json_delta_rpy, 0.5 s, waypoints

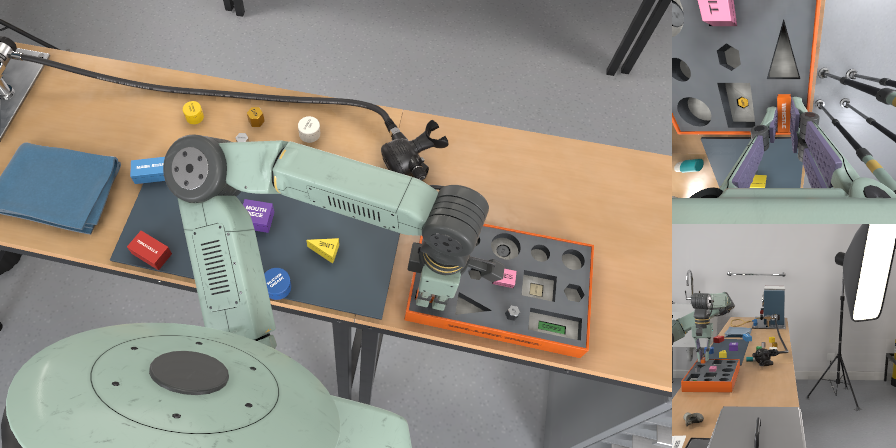R 473 -198 63, 0 0 -100, -100 1 0, 15. Camera 88 -147 1000, 45 12 -89, 22 -98 -2

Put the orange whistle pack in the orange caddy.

{"arm": {"position": {"x": 0.0, "y": 0.0, "z": -4.0}, "rotation": {"roll": -0.1, "pitch": 0.0, "yaw": 0.0}, "grip": 0.25}}
